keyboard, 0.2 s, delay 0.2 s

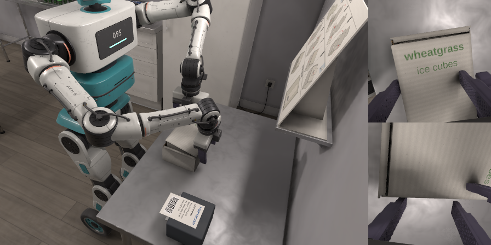R 126 683 656, 14 95 28, 42 -31 85, 79. L 58 651 752, 6 100 -3, 89 -6 -44, 104. Base. Camera 741, 3 64 77, 100 -5 0

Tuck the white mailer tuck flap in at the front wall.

L> a14 r24 w8 l1
